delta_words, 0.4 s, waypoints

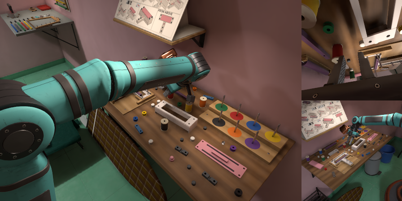R 68 523 696, -35 82 45, -79 0 -62, 28. Camera 588, -2 63 78, 100 3 0

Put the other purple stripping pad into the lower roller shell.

R right 87 down 12 away 23 tipaway 9 ccw 1 tipleft 7
